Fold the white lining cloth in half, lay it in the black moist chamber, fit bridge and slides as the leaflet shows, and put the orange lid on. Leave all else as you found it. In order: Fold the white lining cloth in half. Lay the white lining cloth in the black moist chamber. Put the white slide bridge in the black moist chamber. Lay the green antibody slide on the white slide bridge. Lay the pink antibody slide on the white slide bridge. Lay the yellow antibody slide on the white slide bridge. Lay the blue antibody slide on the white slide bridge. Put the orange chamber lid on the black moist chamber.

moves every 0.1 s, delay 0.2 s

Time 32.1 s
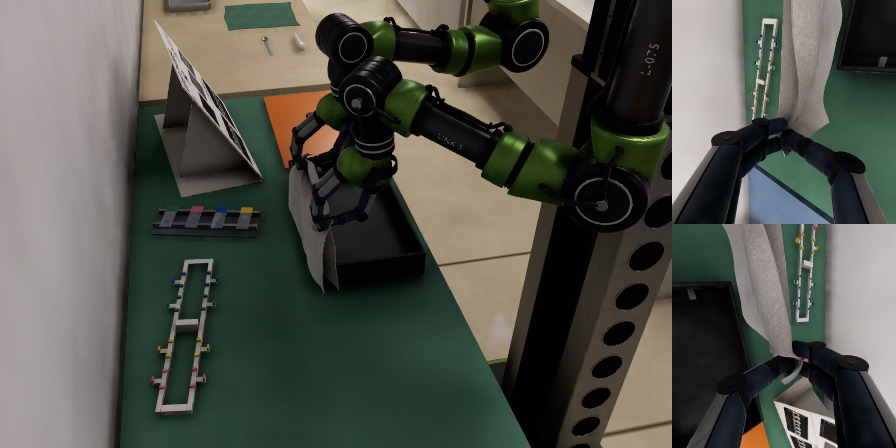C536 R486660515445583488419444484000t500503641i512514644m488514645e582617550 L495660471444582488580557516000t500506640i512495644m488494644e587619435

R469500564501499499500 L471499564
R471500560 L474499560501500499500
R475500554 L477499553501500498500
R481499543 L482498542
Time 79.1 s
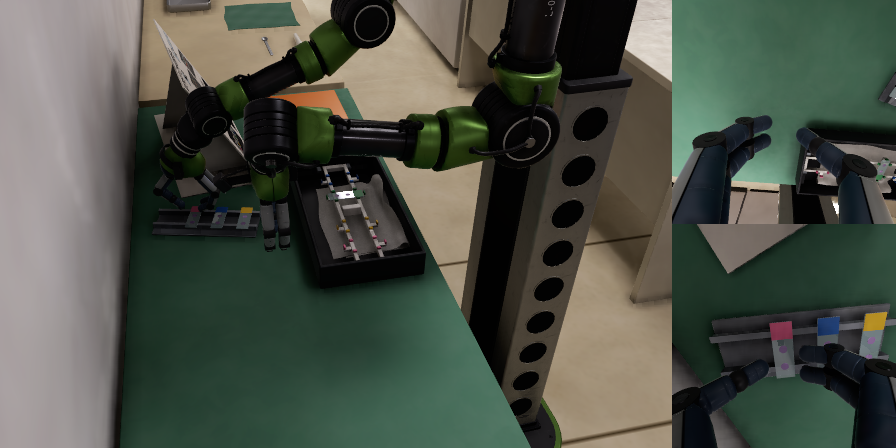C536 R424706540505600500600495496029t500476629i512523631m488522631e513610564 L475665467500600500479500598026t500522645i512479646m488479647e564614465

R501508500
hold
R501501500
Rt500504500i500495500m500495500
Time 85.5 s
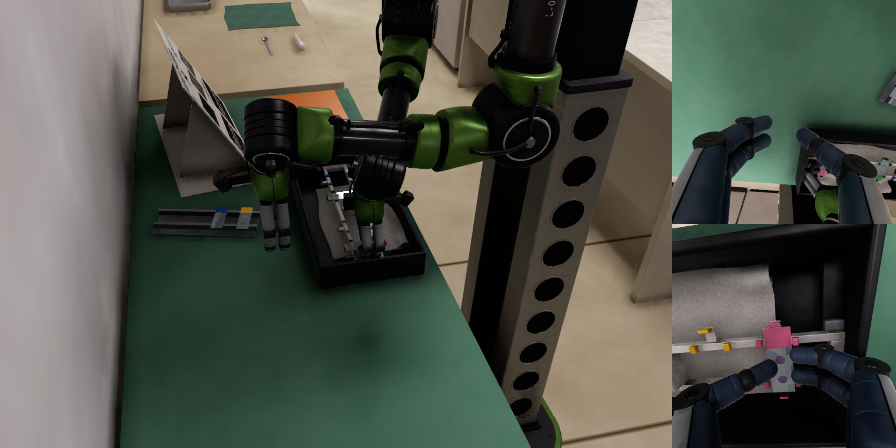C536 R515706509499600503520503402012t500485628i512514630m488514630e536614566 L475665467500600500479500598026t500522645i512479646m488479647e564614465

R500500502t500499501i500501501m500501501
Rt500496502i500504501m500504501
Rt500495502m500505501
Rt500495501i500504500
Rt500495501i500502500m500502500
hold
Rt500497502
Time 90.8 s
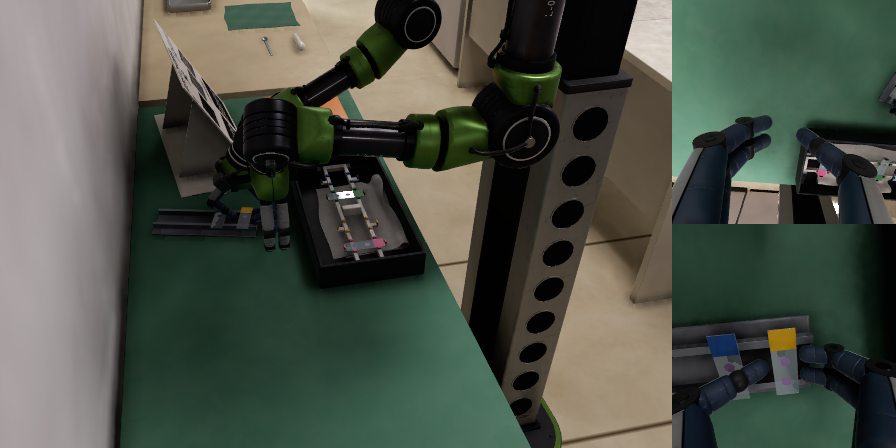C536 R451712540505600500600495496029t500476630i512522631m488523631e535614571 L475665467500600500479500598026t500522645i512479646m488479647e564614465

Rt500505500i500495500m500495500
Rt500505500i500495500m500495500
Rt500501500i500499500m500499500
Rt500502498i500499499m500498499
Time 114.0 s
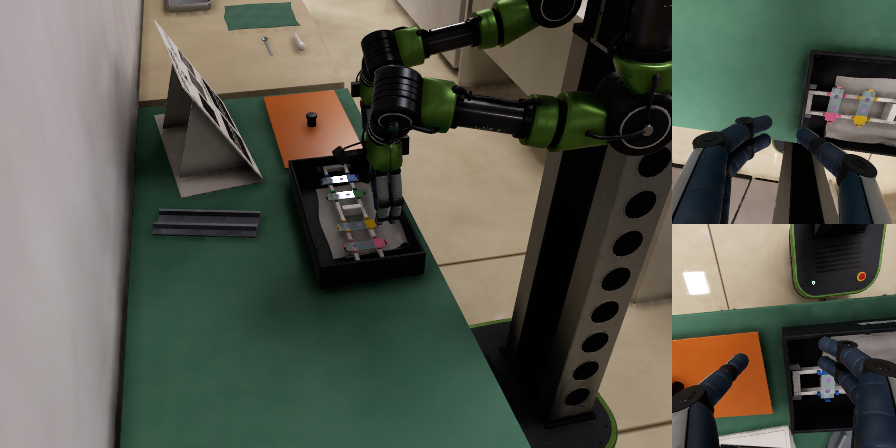C536 R519689592501600501521500402073t500453646i512544647m488543646e605608584 L520667486502599490480510597026t500522645i512479646m488479647e609613472

R470500530t500505500i500495500m500495500
R472500532t500505500i500496500m500496500
R473501533500500500500
R475501534499500500500t500507498i500495499m500495499
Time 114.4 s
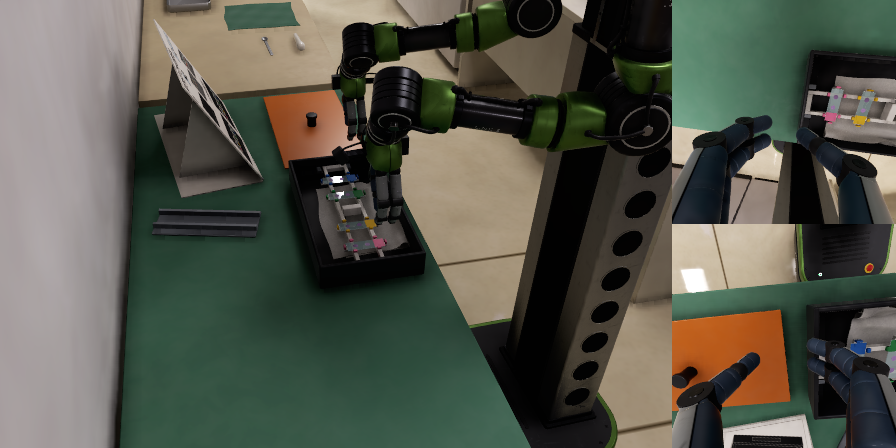C536 R508690602500600499521499402051t500465646i512533647m488533647e596611578 L520667486502599490480510597026t500522645i512479646m488479647e609613472

R476502535t500502500i500498500m500499500
R477502537i500501500
R479502537499499500500i500501501
R481503538t500499500i500501500
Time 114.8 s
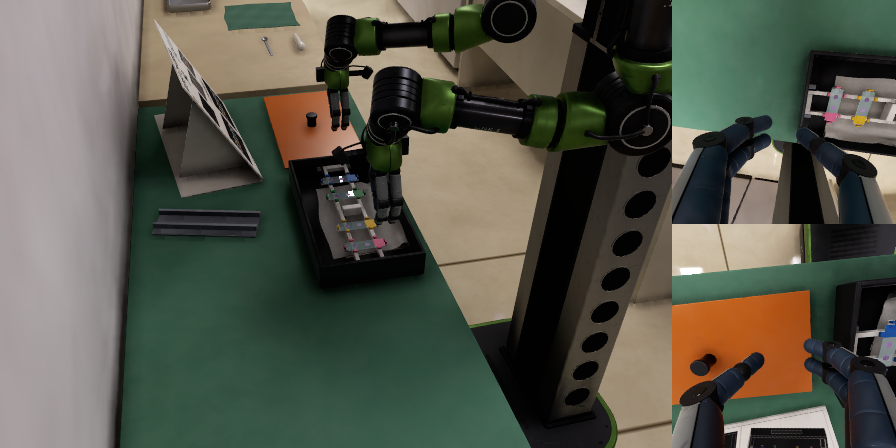C536 R499691613501600498521498402043t500469645i512530646m488530646e585613577 L520667486502599490480510597026t500522645i512479646m488479647e609613472

R483503539
R484503539
R485503540499500500500
R485503540
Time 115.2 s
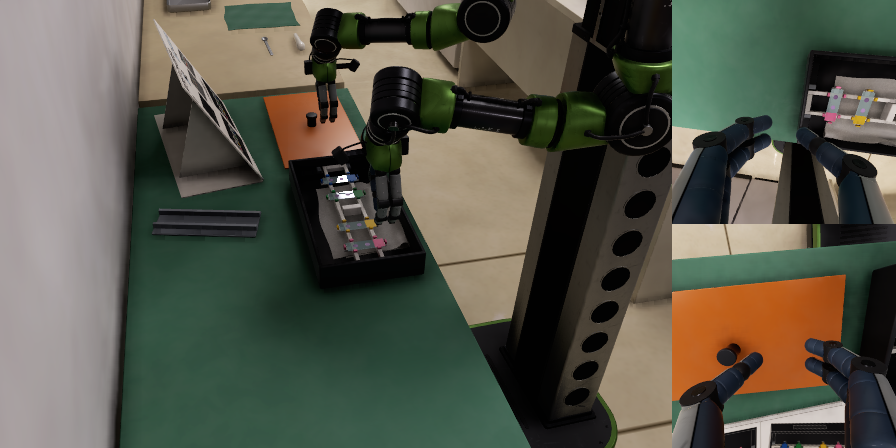C536 R492692625501600497522496402046t500468645i512531647m488530647e575614579 L520667486502599490480510597026t500522645i512479646m488479647e609613472

R486504539
R488503535
R490502528500500501500
R494501518
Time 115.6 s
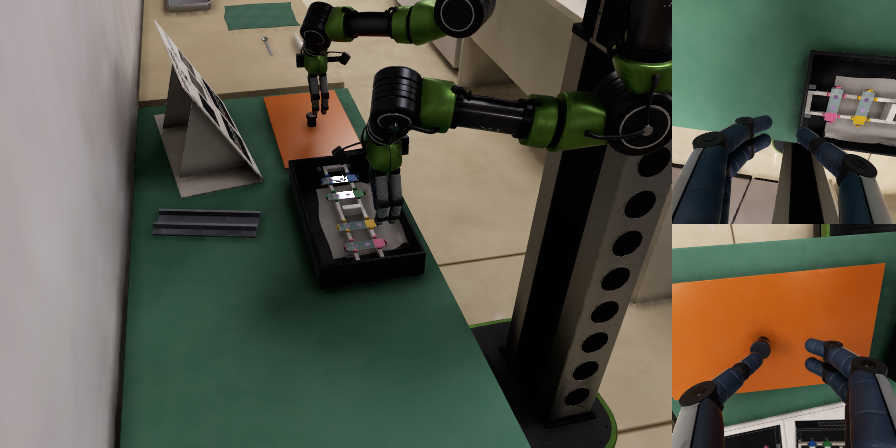C536 R487693638501600495522495403046t500468645i512531646m488530647e565613584 L520667486502599490480510597026t500522645i512479646m488479647e609613472

R497500510
R500499504500500500500
hold
R501499500
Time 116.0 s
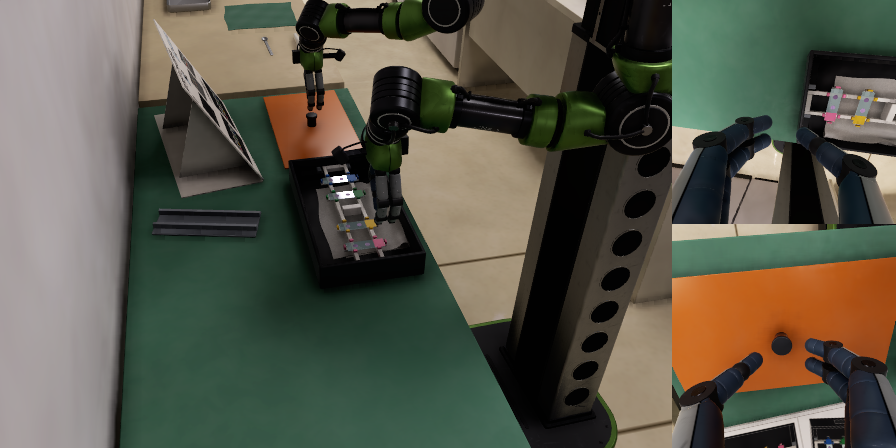C536 R485694644501600495522495403046t500468645i512531646m488530647e559612587 L520667487502599490480510597026t500522645i512479646m488479647e609613472

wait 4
R501499499
L502499499
hold
R501499499
L501500499
hold
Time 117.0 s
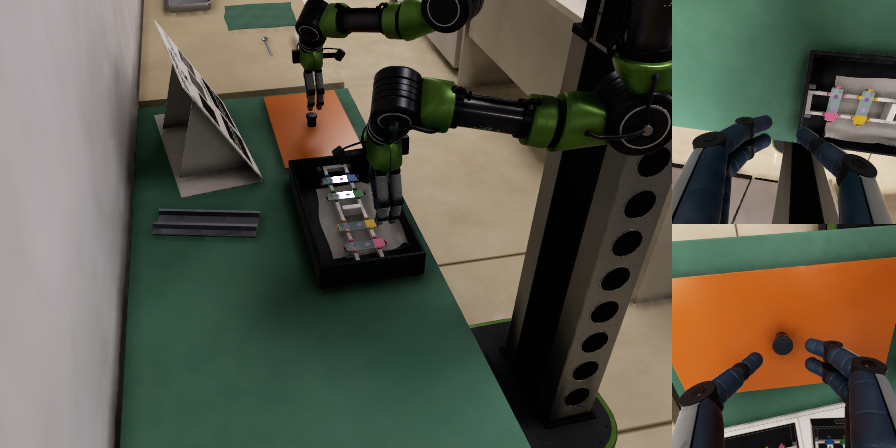C536 R485694645501600495522495403046t500468645i512531646m488530647e559612588 L520667486502599490480510597026t500522645i512479646m488479647e609613472

hold
R500510499
R499520499
R499528499
R499529500
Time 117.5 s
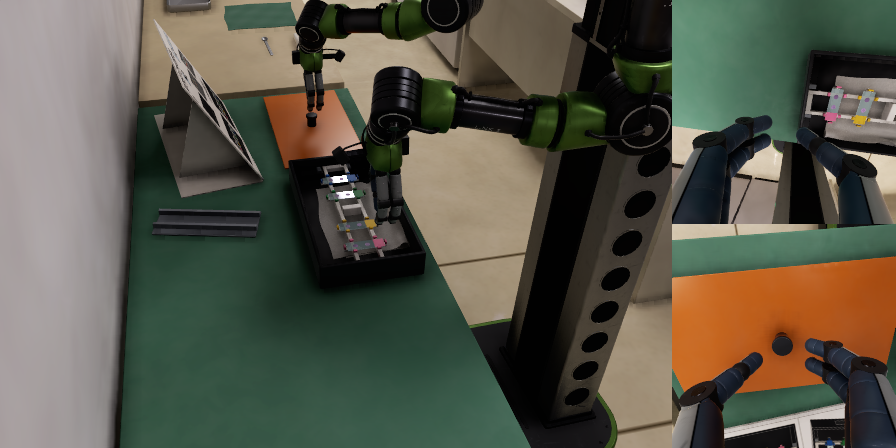C536 R485695644501600495522495403046t500468645i512531646m488530647e559612588 L520667486502599490480510597026t500522645i512479646m488479647e609613472

R501526500
R501520500
R501512499
hold
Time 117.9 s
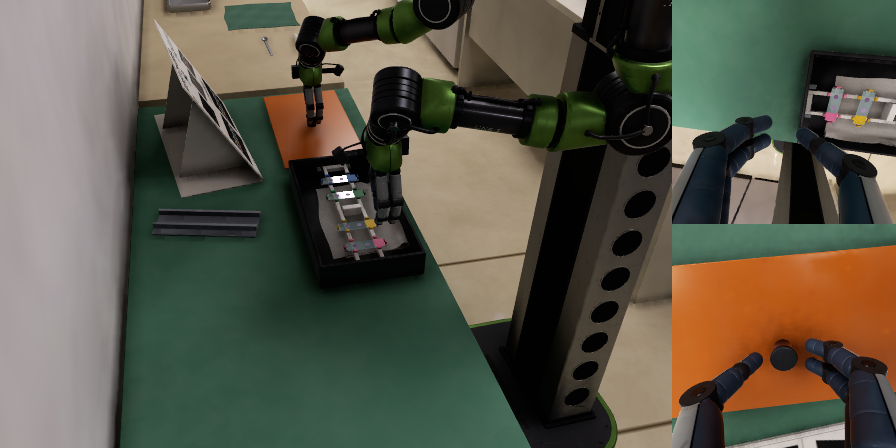C536 R484705644501600495522495403046t500468645i512531646m488530647e555611590 L520667486502599490480510597026t500522645i512479646m488479647e609613472

R501501499
Rt500504500i500496500m500496500
Rt500505500i500495500m500495500
Rt500505500i500495500m500495500
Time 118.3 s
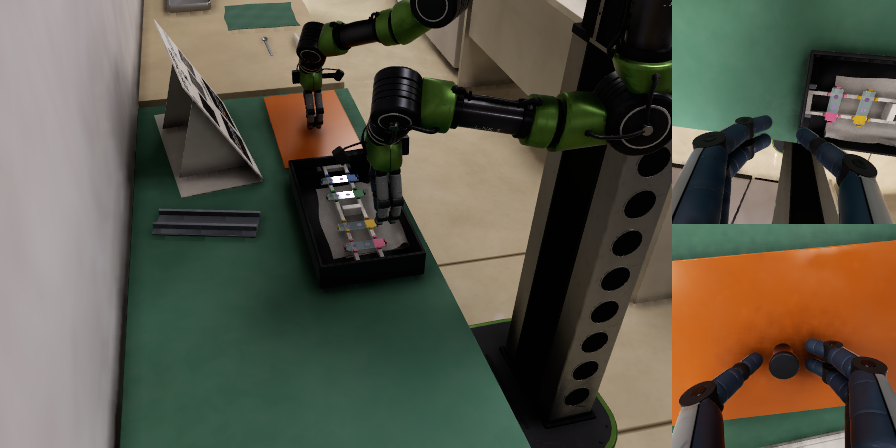C536 R484707644501600495522495403046t500468645i512531646m488530647e554611591 L520667486502599490480510597026t500522645i512479646m488479647e609613472

Rt500505500i500495500m500495500
Rt500505500i500495500m500495500
Rt500505500i500495500m500495500
Rt500505500i500495500m500495500
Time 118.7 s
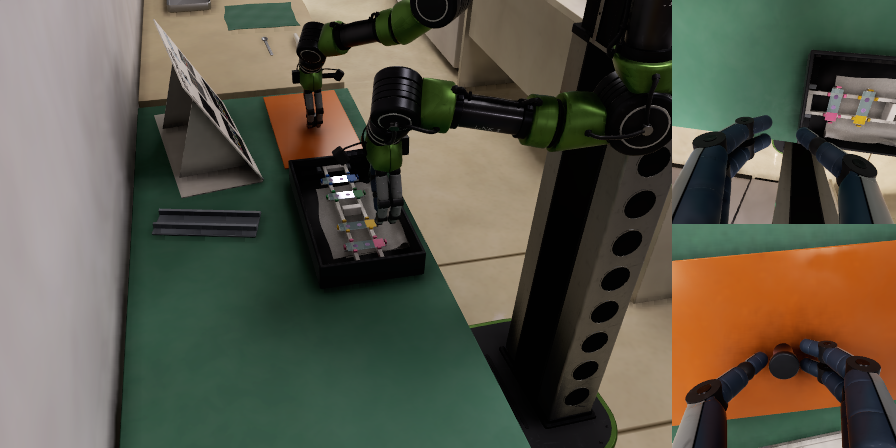C536 R484707644501600495522495403033t500474645i512525646m488524646e554611591 L520667486502599490480510597026t500522645i512479646m488479647e609613472

Rt500505500i500495500m500495500
Rt500505500i500495500m500495500
Rt500499500i500495500m500495500
Rt500499500i500495500m500495500
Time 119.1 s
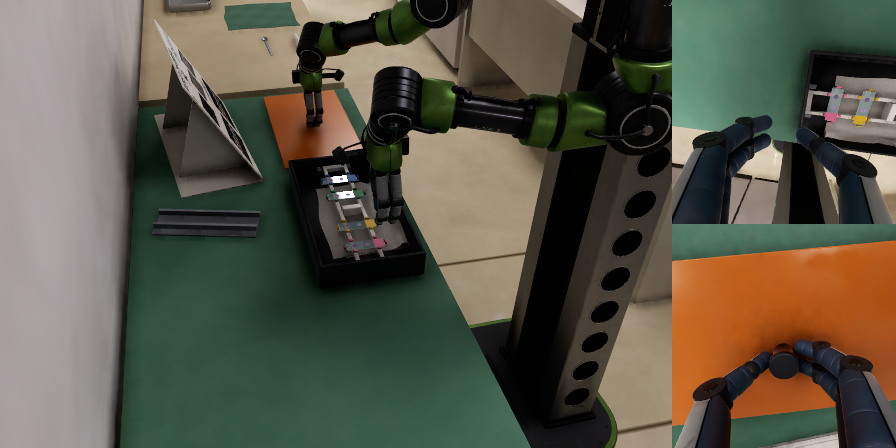C536 R484707644501600495522495403022t500480646i512519646m488518647e554611591 L520667486502599490480510597026t500522645i512479646m488479647e609613472

Ri500495500m500495500
Ri500495500m500501500
Rt500501500i500499500m500499500
Rt500514495i500492496m500489496
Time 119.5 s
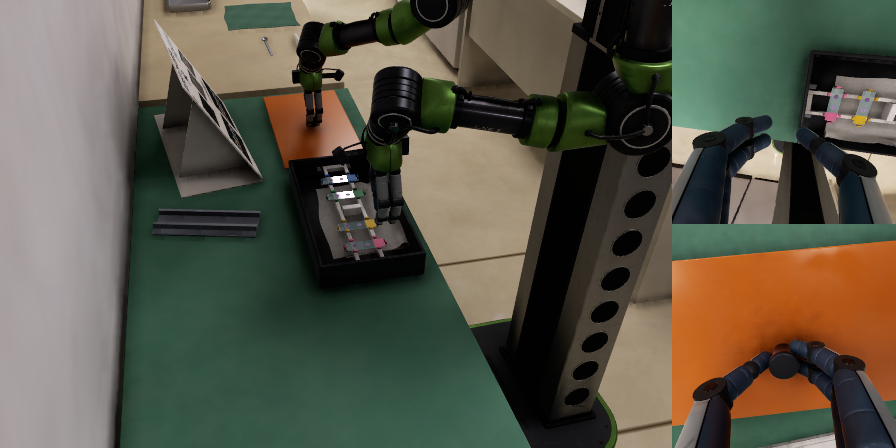C536 R484707644501600495522495403018t500479646i512514647m488514647e554611591 L520667486502599490480510597026t500522645i512479646m488479647e609613472

Rt500524489i500484492m500481492
Rt500524488i500482491m500481491
R501498500t500523489i500483492m500481491
R501496500t500524489i500482492m500480491
R501494500t500527486i500480490m500477489
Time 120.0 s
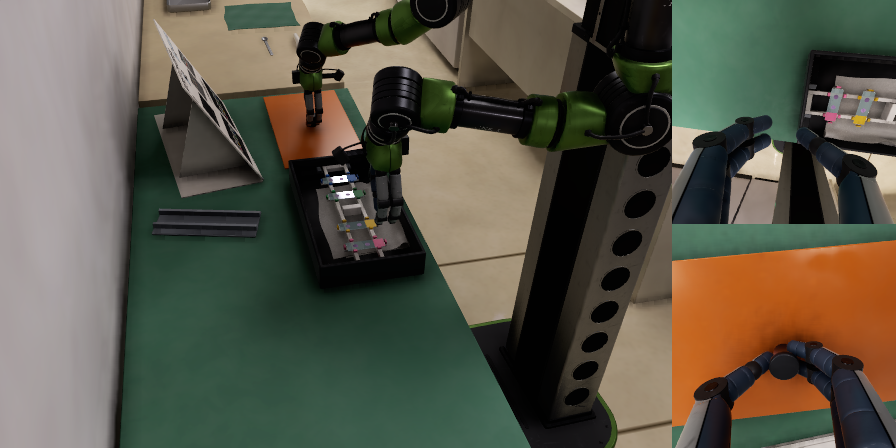C536 R484707644501600495522495403013t500482644i512512646m488513646e554611591 L520667486502599490480510597026t500522645i512479646m488479647e609613472

R501492500t500530484i500477489m500475488
R501485499t500531483i500476488m500474487
R501479499
R501473499
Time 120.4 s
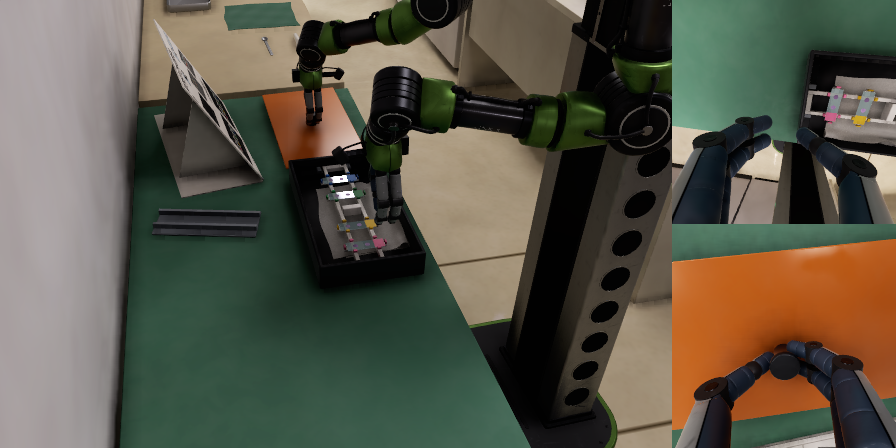C536 R484706645501600495522495403013t500483644i512511646m488513646e554611591 L520667486502599490480510597026t500522645i512479646m488479647e609613472

R501473499
R500479499
hold
hold
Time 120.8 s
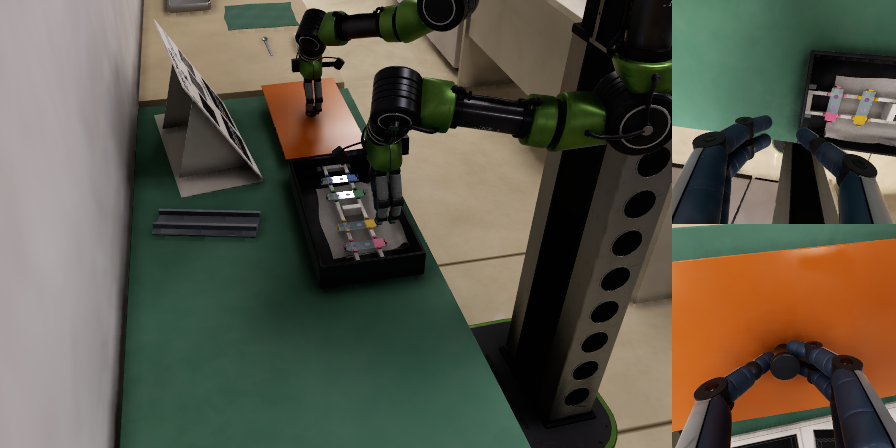C536 R484699644501600495522495403013t500483644i512511646m488513646e557612589 L520667486502599490480510597026t500522645i512479646m488479647e609613472

R501497500
hold
hold
R502485498
R502472493
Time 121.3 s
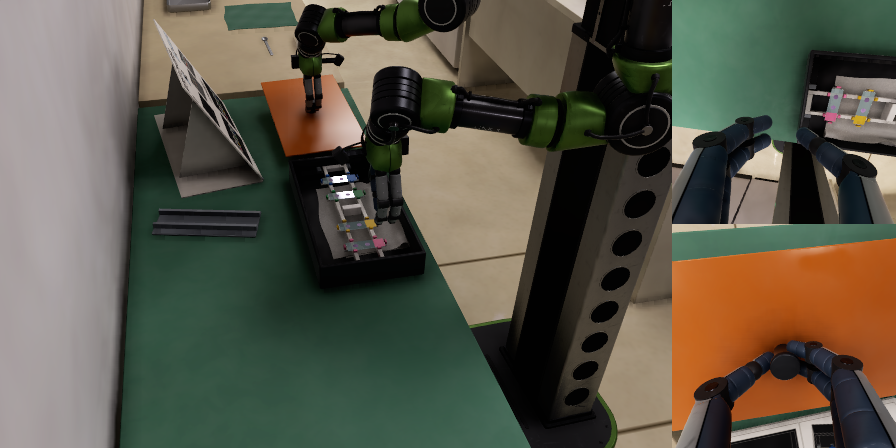C536 R484697644501600495522495403013t500483644i512511646m488513646e558612588 L520667486502599490480510597026t500522645i512479646m488479647e609613472

R506462476
R510462457t500530484m500473486
R516473437499501500500
R518484425
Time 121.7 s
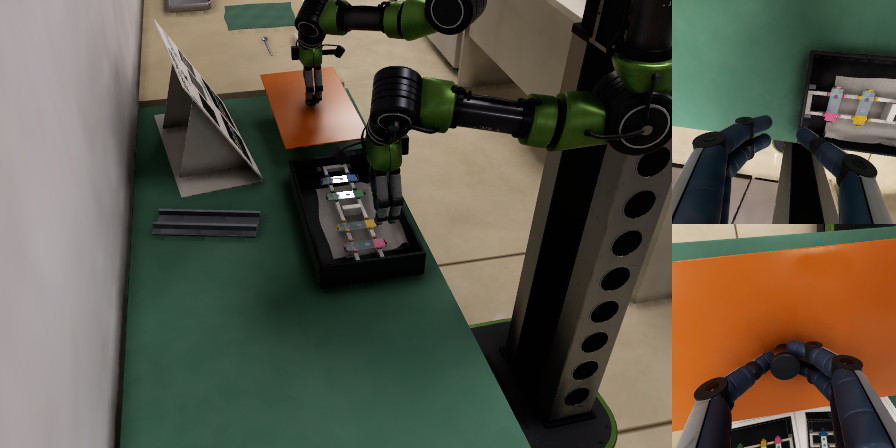C536 R484691642501600495522495403013t500483644i512511646m488513646e561613586 L520667486502599490480510597026t500522645i512479646m488479647e609613472

R520493418
R521497415
R521499415
R521500415498501500500
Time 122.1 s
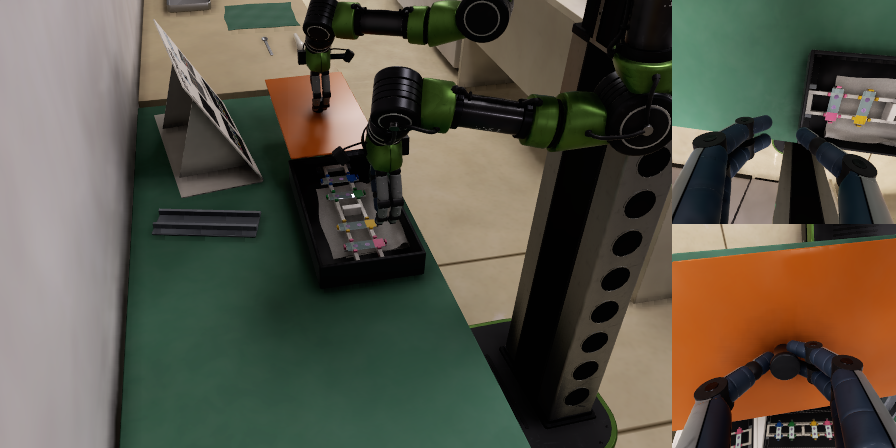C536 R490684617501600495521495402013t500483644i512511646m488513646e574614579 L520667486502599490480510597026t500522645i512479646m488479647e609613472

R521499415
R521499415
R521499415498501500500
R520499416
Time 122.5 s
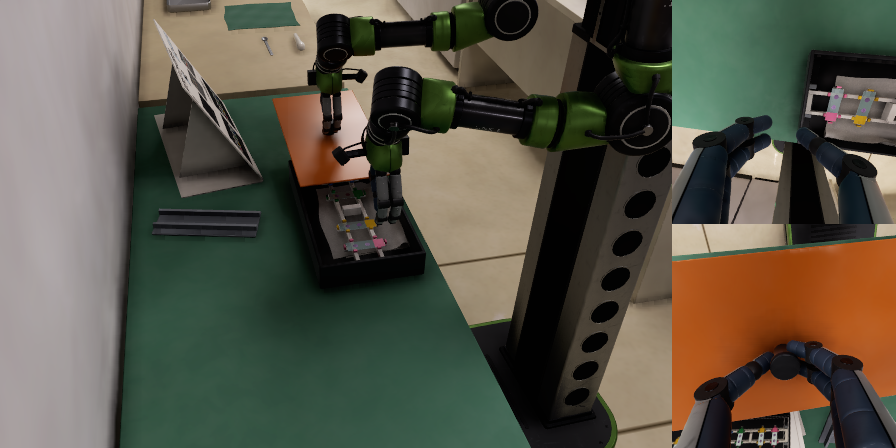C536 R497684589500600494520494402013t500483644i512511646m488513646e585613580 L520667486502599490480510597026t500522645i512479646m488479647e609613472

R520499417
R520499421498501499500
R518500428
R516501439
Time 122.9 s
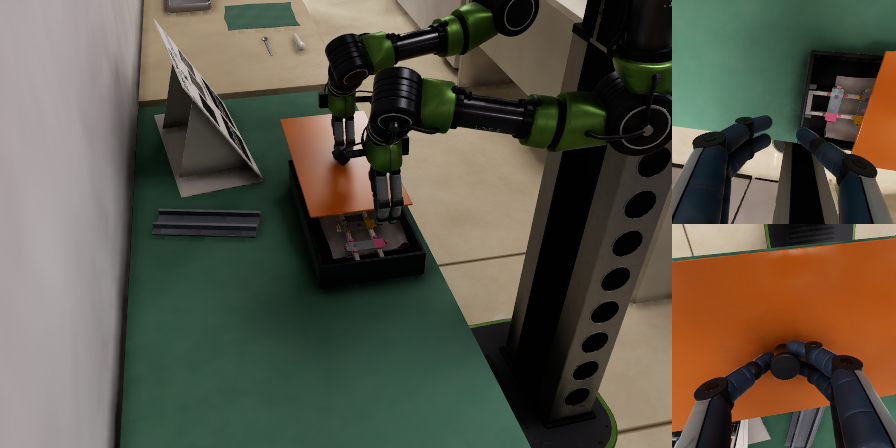C536 R503684562500600494520494402013t500483644i512511646m488513646e585613585 L520667486502599490480510597026t500522645i512479646m488479647e609613472

R511505456
R507509473
R504510486
R502507493
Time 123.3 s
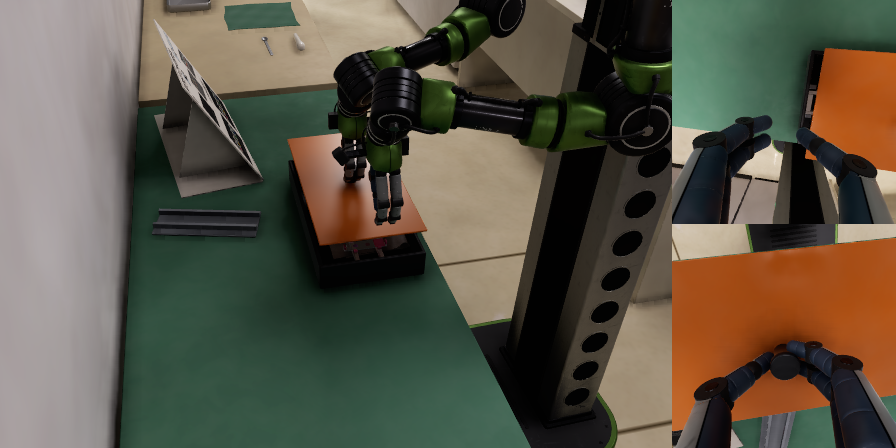C536 R508685544500600493519493402013t500483644i512511646m488513646e578614584 L520667486502599490480510597026t500522645i512479646m488479647e609613472

R502503497499500500500
hold
hold
R501499500
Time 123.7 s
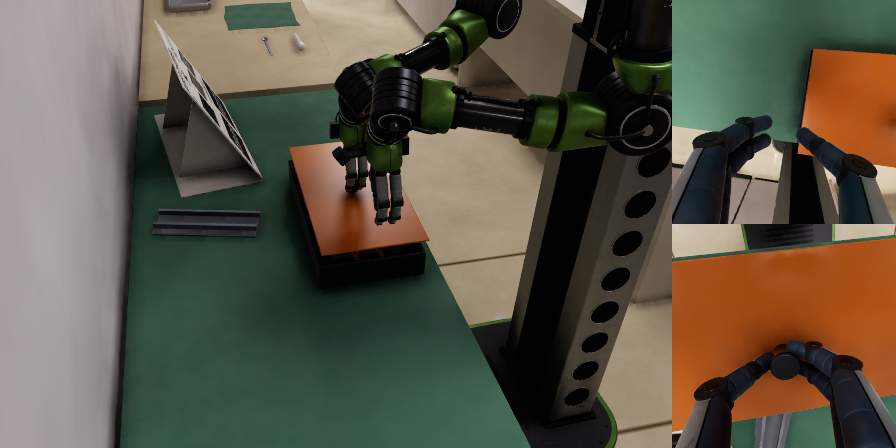C536 R509688540501600492519492402013t500483644i512511646m488513646e576614582 L520667486502599490480510597026t500522645i512479646m488479647e609613472

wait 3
R500504500
R500510501
R500512501
R500510500499500501500
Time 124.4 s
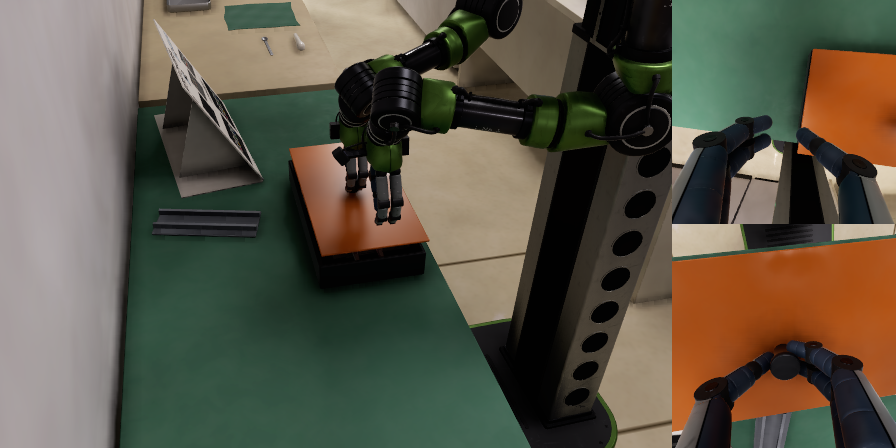C536 R509688540501600492519492402013t500483644i512511646m488513646e576614582 L520667486502599490480510597026t500522645i512479646m488479647e609613472

R501508500t500529485m500472485
R501507500
R501506501
R501504500
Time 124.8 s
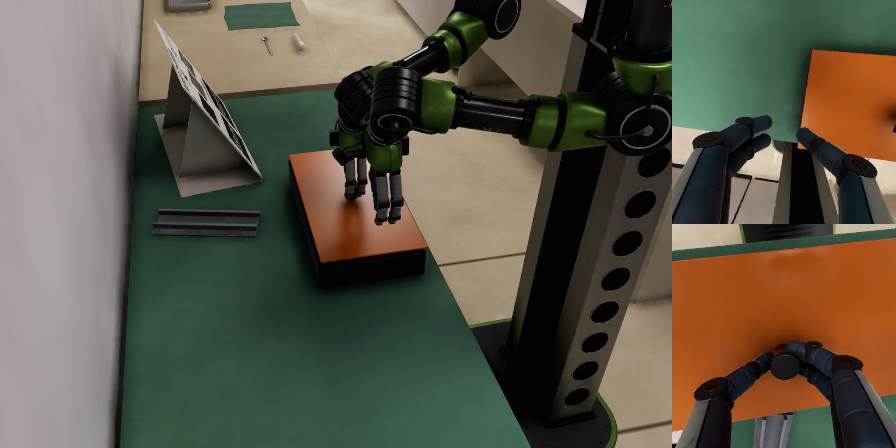C536 R508693540500600491519491402013t500483644i512511646m488513646e575614582 L520667486502599490480510597026t500522645i512479646m488479647e609613472

R501503500
R501504500
hold
hold
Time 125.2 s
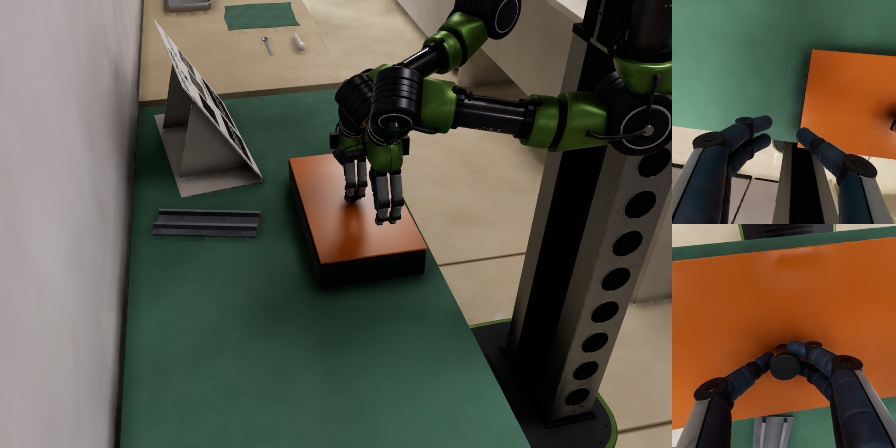C536 R508694540500600491519491402012t500483644i512511645m488513646e575614581 L520667486502599490480510597026t500522645i512479646m488479647e609613472

hold
R501502501
R501500501
R501500502
hold
R501501503
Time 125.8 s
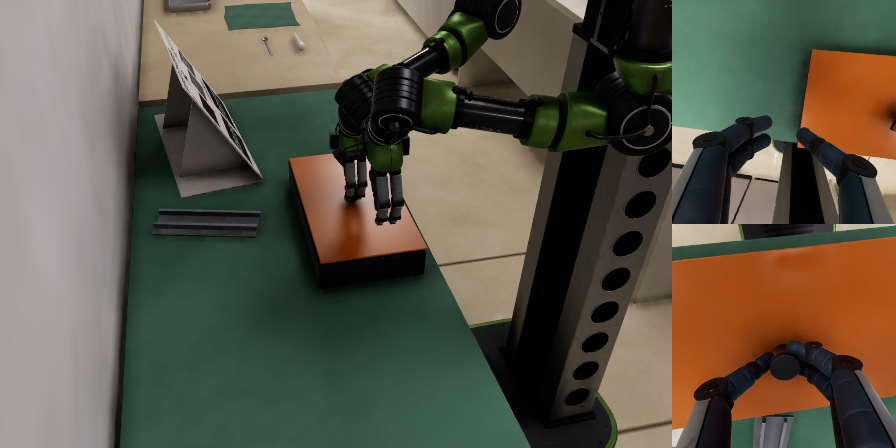C536 R508694540500600491519491402012t500483644i512511645m488513646e575614581 L520667486502599490480510597026t500522645i512479646m488479647e609613472

R501501503
R501500502
R501500502
R501501502
